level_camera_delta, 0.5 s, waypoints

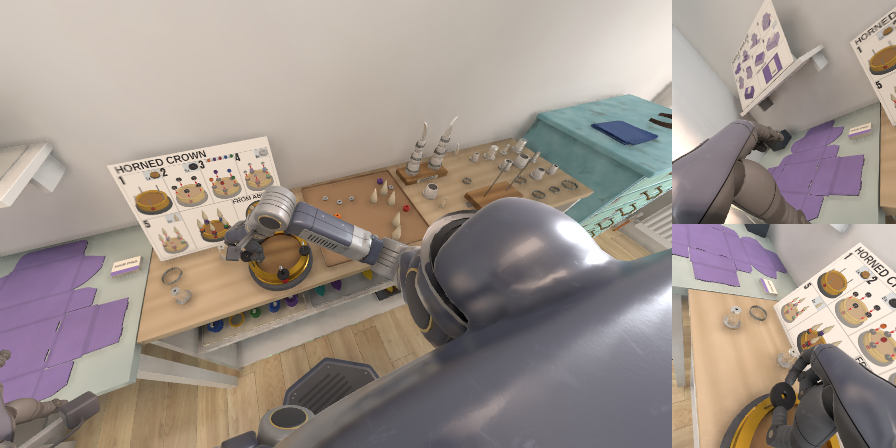R -234 524 302, -4 99 -10, -91 0 41, 16, tips 17 25 107, 17 67 108, 6 45 63, -10 42 56, -22 42 51. L -484 433 21, -46 83 33, 67 56 -49, 96, tips 15 12 123, 21 -106 124, 4 -106 125, -13 -107 122, -28 -104 102. Base. Head -37 52. Camera 634, 0 78 62, 100 0 0

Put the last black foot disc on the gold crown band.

R500510501500500500485t500506497i501493497m500500500r500500501l500500500 L500500500 B500500500
